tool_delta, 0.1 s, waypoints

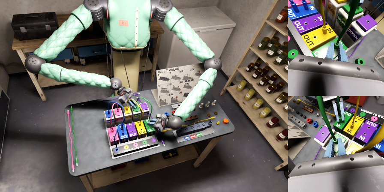R 18 1065 814, 66 67 -34, -45 0 -89, 13. L 126 1127 722, -71 60 37, 46 0 89, 13. Base. Camera 1210, 6 76 65, 100 -8 0

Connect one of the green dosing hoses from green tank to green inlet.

R499500500500500500510 L500500501501499501510 B500501500
